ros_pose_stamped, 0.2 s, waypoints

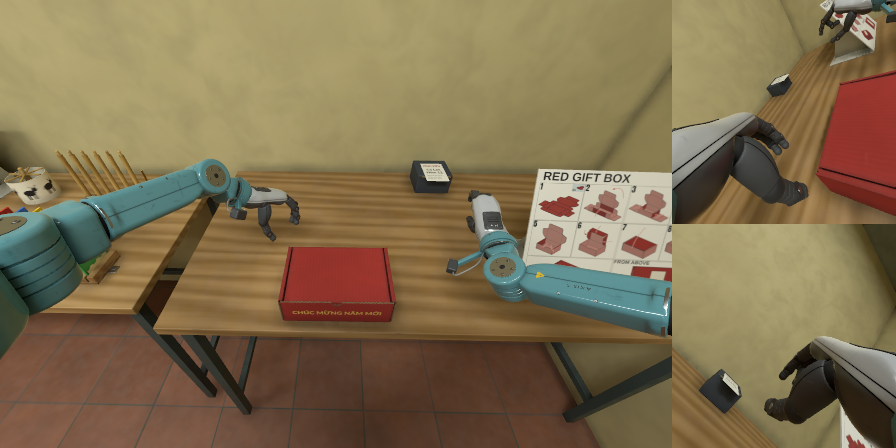R 675 -327 171, 82 -18 -54, 55 0 83, 20, tips 15 22 124, 16 71 125, 6 43 74. L 657 131 126, -4 -19 -98, -74 67 -10, 56, tips 15 -11 125, 21 -82 126, 4 -82 125. Base. Head 0 42. Camera 151 0 592, 74 0 -67, 0 -100 0
right_pose: {position: {x: 0.6753, y: -0.3272, z: 0.1706}, orientation: {x: 0.651, y: 0.590, z: 0.276, w: 0.389}}
right_gripper: {position: 0.0199}
right_thumb: {thumb_x: 0.0153, thumb_y: 0.0221, thumb_z: 0.1240}
right_index: {index_x: 0.0155, index_y: 0.0709, index_z: 0.1251}
right_middle: {middle_x: 0.0061, middle_y: 0.0432, middle_z: 0.0743}
left_pose: {position: {x: 0.6573, y: 0.1308, z: 0.1261}, orientation: {x: 0.402, y: -0.911, z: 0.079, w: 0.055}}
left_gripper: {position: 0.0560}
left_thumb: {thumb_x: 0.0153, thumb_y: -0.0111, thumb_z: 0.1246}
left_index: {index_x: 0.0210, index_y: -0.0819, index_z: 0.1255}
left_middle: {middle_x: 0.0043, middle_y: -0.0823, middle_z: 0.1254}
base: {forward: 0.0000, left: 0.0000, turn_left: 0.000}
head: {pan: 0.001, tilt: 0.731}

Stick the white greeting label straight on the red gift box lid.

right_pose: {position: {x: 0.6751, y: -0.3267, z: 0.1705}, orientation: {x: 0.651, y: 0.590, z: 0.276, w: 0.389}}
right_gripper: {position: 0.0203}
right_thumb: {thumb_x: 0.0155, thumb_y: 0.0218, thumb_z: 0.1240}
right_index: {index_x: 0.0154, index_y: 0.0712, index_z: 0.1250}
right_middle: {middle_x: 0.0060, middle_y: 0.0433, middle_z: 0.0737}
left_pose: {position: {x: 0.6573, y: 0.1306, z: 0.1261}, orientation: {x: 0.402, y: -0.911, z: 0.079, w: 0.055}}
left_gripper: {position: 0.0558}
left_thumb: {thumb_x: 0.0155, thumb_y: -0.0108, thumb_z: 0.1247}
left_index: {index_x: 0.0211, index_y: -0.0814, index_z: 0.1255}
left_middle: {middle_x: 0.0044, middle_y: -0.0818, middle_z: 0.1253}
base: {forward: 0.0016, left: -0.0006, turn_left: 0.000}
head: {pan: 0.001, tilt: 0.729}
